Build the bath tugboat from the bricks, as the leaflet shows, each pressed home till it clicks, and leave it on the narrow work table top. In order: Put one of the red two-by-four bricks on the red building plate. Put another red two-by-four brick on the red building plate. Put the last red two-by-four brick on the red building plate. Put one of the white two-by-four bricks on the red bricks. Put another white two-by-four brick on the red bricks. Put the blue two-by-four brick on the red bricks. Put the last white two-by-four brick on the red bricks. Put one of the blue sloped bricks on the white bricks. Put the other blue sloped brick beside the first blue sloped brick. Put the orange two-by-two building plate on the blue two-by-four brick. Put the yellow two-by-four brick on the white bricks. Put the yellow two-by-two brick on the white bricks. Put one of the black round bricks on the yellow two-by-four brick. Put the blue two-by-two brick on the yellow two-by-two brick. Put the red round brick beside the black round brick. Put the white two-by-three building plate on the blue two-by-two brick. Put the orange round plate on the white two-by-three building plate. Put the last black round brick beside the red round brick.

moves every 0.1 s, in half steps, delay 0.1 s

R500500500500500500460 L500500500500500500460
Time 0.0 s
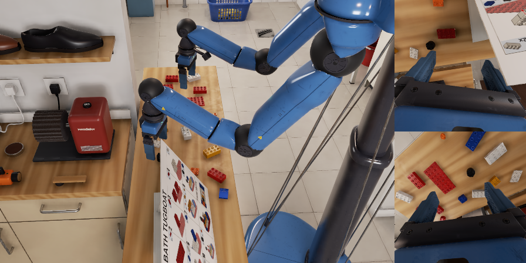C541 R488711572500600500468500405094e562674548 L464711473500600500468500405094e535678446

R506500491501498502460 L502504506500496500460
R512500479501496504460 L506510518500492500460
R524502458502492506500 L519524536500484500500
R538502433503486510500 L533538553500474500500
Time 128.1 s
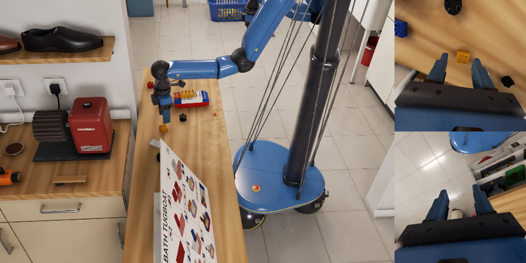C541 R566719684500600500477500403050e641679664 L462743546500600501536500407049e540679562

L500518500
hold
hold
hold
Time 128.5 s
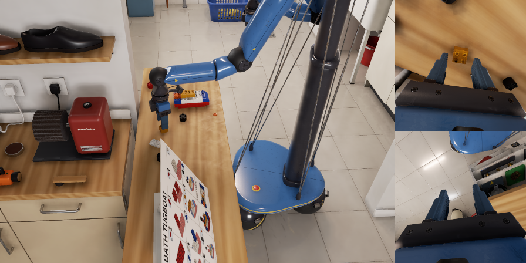C541 R566719684500600500477500403050e641679665 L462746546500600500537500407049e540679562

L498514501
L500528500
L500532500
L501528502500500500460
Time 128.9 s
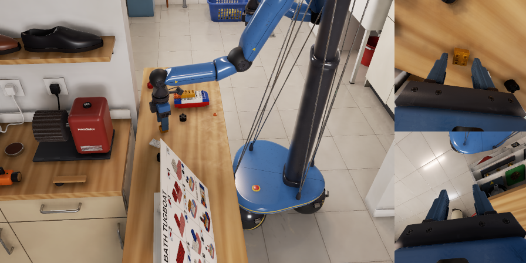C541 R566719684500600500477500403050e641679665 L462751546500600500537500407049e539679562

L501518502500500500460
L500508500500500500460
L500502500500500500460
hold
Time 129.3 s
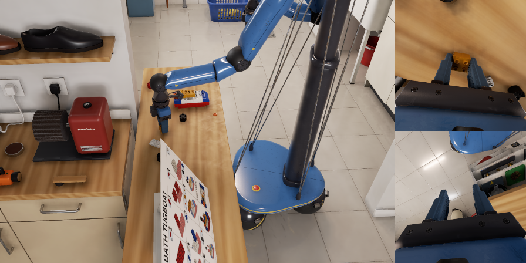C541 R566719684500600500477500403050e641679665 L462754546500600500537500407031e538678561

hold
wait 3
L500486500
L501470502
L510454510
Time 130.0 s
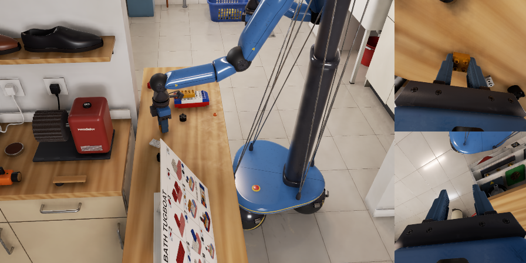C541 R566719684500600500477500403050e641679665 L462752546500600500537500407030e539679562

L519446523500504500500
L538452549500508500500
L556464573500512500500
L564472582499512498500
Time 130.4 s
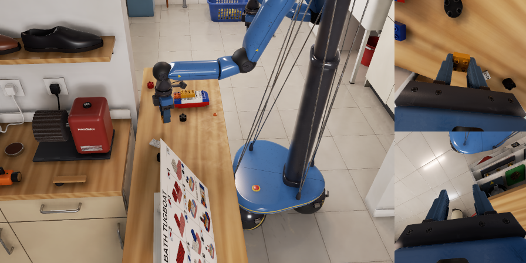C541 R566719684500600500477500403050e641679665 L468741554499600500533500406030e550683566

L565472583500512497500
L564470582502514499500
L563470583502514499500
L564476585502512499500
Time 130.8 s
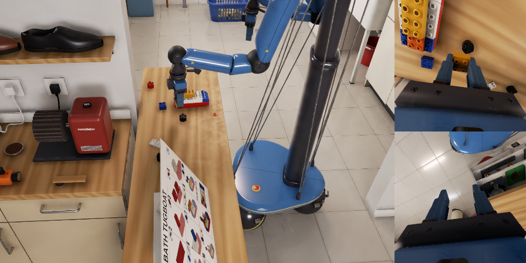C541 R566719684500600500477500403050e641679665 L482735572499600499523500403030e563687570

L565484583502512499500
L563496580502514499500
L556508573502512499500
L537518547502508499500
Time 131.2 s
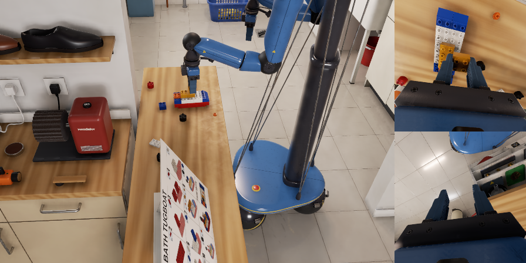C541 R566719684500600500477500403050e641679665 L496732590500600500514500401030e573688571

L516522523
L506516508
hold
hold
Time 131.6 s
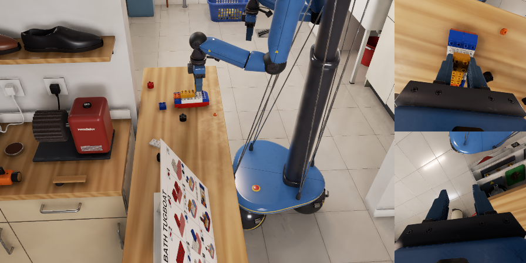C541 R566719684500600500477500403050e641679665 L500736594500600500512500401030e575688570

hold
hold
hold
L500512500
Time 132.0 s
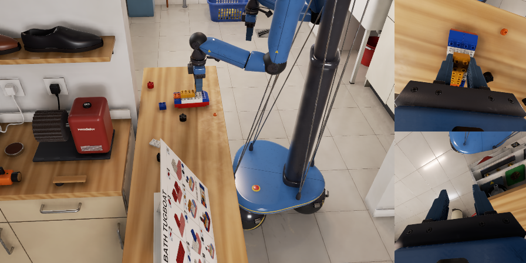C541 R566719684500600500477500403050e641679665 L500736594500600500511500401030e575688570

L500524500
L500524500
L497518500
L497512500
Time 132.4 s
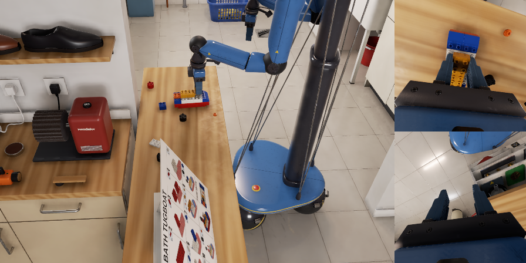C541 R566719684500600500477500403050e641679665 L499741594500600500511500401030e575688570

L498508501
L500508500
L502514499
L502522499
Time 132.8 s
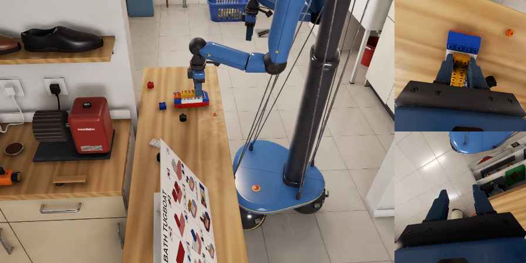C541 R566719684500600500477500403050e641679665 L499742594500600500512500401030e575688570

L502530499
L502520499
L502508499
L502506499
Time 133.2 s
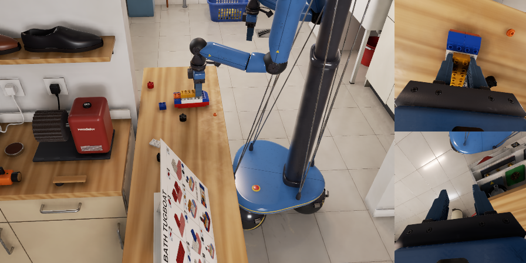C541 R566720684500600500477500403050e641679664 L499742595499600500511500401030e575688570

L502506499499500498500
hold
hold
L502500499
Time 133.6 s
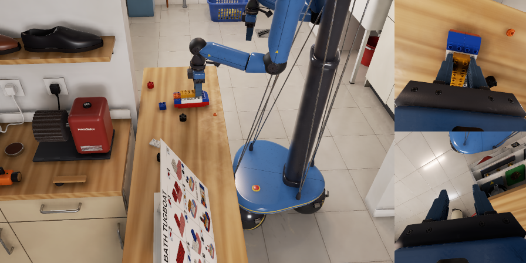C541 R566719684500600500477500403050e641679665 L499742595499600500511500401030e575688570

L502496499
L500494500
L500492500
hold
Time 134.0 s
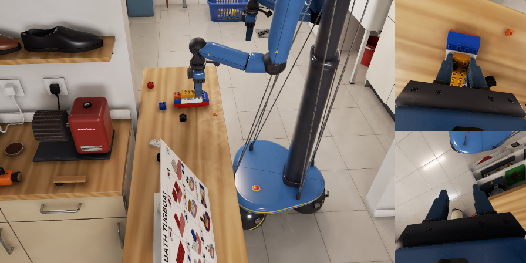C541 R566719684500600500477500403050e641679665 L499741594500600500511500401030e575688570

hold
hold
hold
L499502498
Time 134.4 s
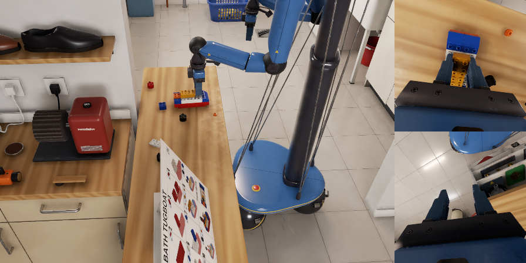C541 R566719684500600500477500403050e641679665 L499741594500600500511500401030e575688570

L499504498
L500504500
L500504500
L500510500
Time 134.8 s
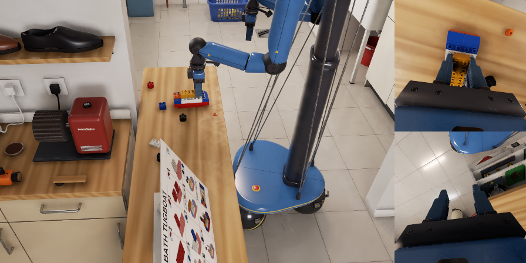C541 R566719684500600500477500403050e641679665 L499742594500600500511500401030e575688570

L500514500
L500520500
L500524500
L500512500
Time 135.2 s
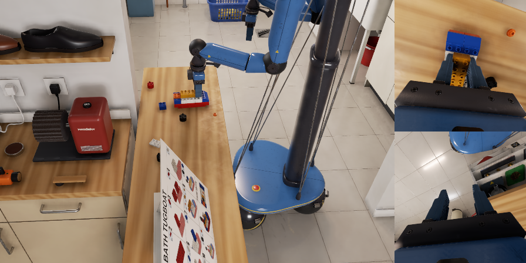C541 R566719684500600500477500403050e641679665 L499743594500600500511500401030e575688570

L500502500
L500500500
hold
hold
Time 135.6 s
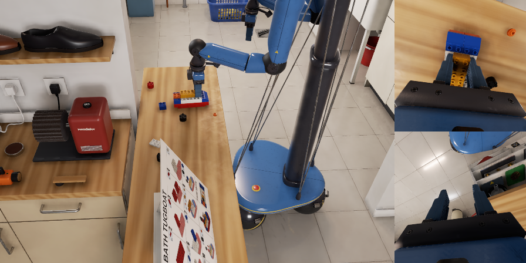C541 R566720684500600500477500403050e641679665 L499743594500600500511500401030e575688570

hold
L502500499500500500513
hold
L500500500
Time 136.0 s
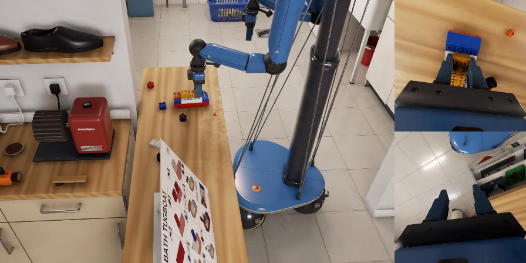C541 R566719684500600500477500403050e641679665 L499743594500600500511500401031e575688570

hold
hold
hold
L500492500
L500478500
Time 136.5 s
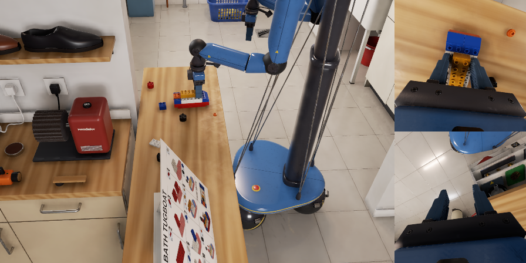C541 R566719684500600500477500403050e641679665 L499743594500600500511500401043e575688570

L499462498
L499448498
L491450477500502500506
L477464440500504500500
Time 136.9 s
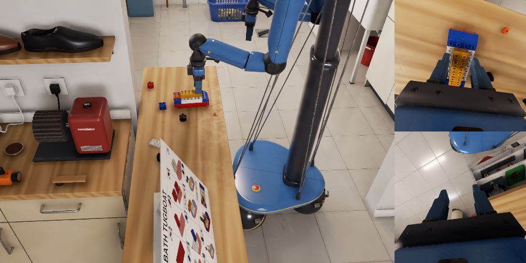C541 R566719684500600500477500403050e641679665 L499734593499600500511500401043e574688571

L467482413499504498500
L460496401499506498500
L458508397500506500500
L458516397500506500500
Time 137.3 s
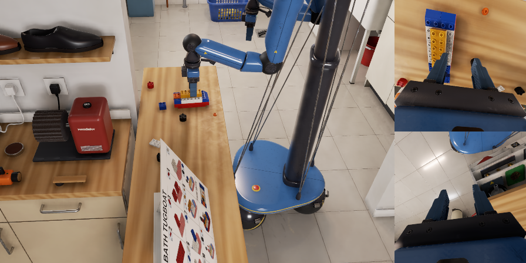C541 R566719684500600500477500403050e641679664 L491731574500600500507500400049e568687570

L459518396498506501500
L459520396498506501500
L459522399497506500500
L459524399497506500500
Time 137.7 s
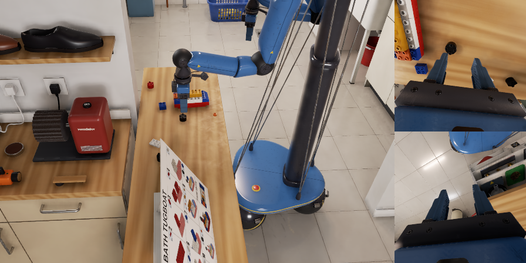C541 R566719684500600500477500403050e641679664 L482735552500600501503501400049e558686565

L458526397498506501500
L458526397498506501500
L459522399498506501500
L459520399498506501500
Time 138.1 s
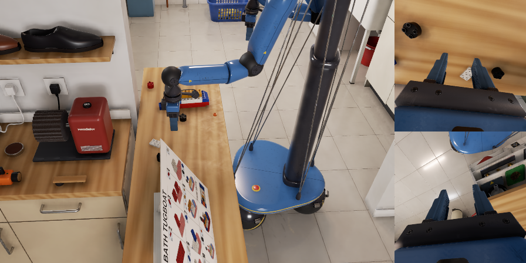C541 R566719684500600500477500403050e641679664 L473740529500600500498500400049e545681556

L460520401498506501500
L462518404498506501500
L468514422
L478512449498502501500
